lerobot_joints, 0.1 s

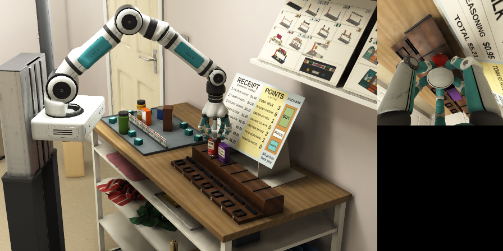R joints -15 40 90 -2 51 67, 634 145 148, 0 -3 -100, 63 -77 2, 47, tips 0 -31 146, 30 -10 146, 19 26 146, -19 26 146, -30 -10 146. Torso joints 779. Base. Camera 746 -1948 1003, -10 93 -36, 99 10 0
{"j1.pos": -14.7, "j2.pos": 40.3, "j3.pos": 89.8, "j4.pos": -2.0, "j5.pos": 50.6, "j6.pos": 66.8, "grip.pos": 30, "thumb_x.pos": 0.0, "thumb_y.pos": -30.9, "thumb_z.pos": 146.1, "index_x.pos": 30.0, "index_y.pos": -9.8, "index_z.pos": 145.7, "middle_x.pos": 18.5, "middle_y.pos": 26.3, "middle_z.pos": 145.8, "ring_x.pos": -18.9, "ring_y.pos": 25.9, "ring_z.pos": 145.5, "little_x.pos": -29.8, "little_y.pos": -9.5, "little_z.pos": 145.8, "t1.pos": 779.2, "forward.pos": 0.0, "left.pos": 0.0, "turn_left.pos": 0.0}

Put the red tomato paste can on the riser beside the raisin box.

{"j1.pos": -14.8, "j2.pos": 40.5, "j3.pos": 89.7, "j4.pos": -2.0, "j5.pos": 50.5, "j6.pos": 66.9, "grip.pos": 21, "thumb_x.pos": 0.0, "thumb_y.pos": -20.9, "thumb_z.pos": 142.1, "index_x.pos": 17.0, "index_y.pos": -5.8, "index_z.pos": 140.7, "middle_x.pos": 10.5, "middle_y.pos": 14.3, "middle_z.pos": 140.8, "ring_x.pos": -10.9, "ring_y.pos": 14.9, "ring_z.pos": 140.5, "little_x.pos": -16.8, "little_y.pos": -5.5, "little_z.pos": 140.8, "t1.pos": 779.0, "forward.pos": 0.0, "left.pos": 0.0, "turn_left.pos": 0.0}
